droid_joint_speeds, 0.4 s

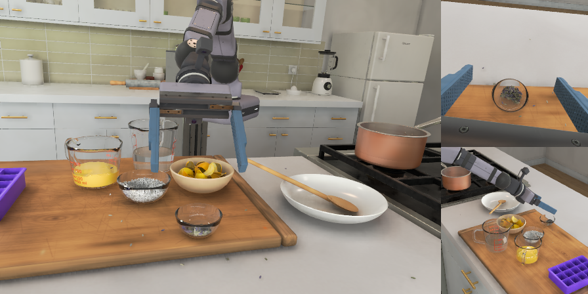R joints 70 48 75 75 15 95, 372 -663 134, 50 -65 -57, -79 -61 0, 128. Torso joints 847. Camera 630 -1089 303, -44 85 -27, 88 48 6

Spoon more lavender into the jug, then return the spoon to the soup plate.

[0.01, -0.15, 0.07, -0.25, 0.03, 0.26, 0.00, 0.000]
